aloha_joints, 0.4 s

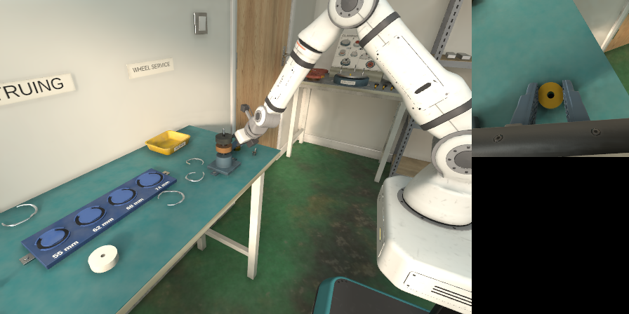R joints 10 41 112 -150 17 -19, 687 -142 17, 63 -26 -73, -38 -93 0, 29. Torso joints 449. Base. Camera 295 647 460, 39 -78 -49, -89 -45 1
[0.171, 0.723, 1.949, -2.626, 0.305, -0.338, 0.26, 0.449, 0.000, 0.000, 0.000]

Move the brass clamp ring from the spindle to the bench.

[0.171, 0.723, 1.949, -2.626, 0.305, -0.338, 0.42, 0.449, 0.000, 0.000, 0.000]
